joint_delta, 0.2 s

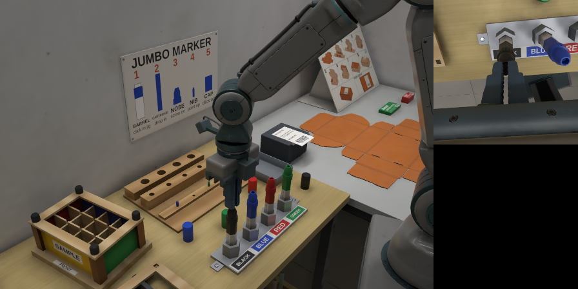R joints 7 13 16 124 -6 44 31, 445 54 146, 0 0 -100, -30 -95 0, 5. Torso joints 512. Camera 204 667 652, 36 -79 -49, -91 -41 0

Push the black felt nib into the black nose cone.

R498508498503496489504495
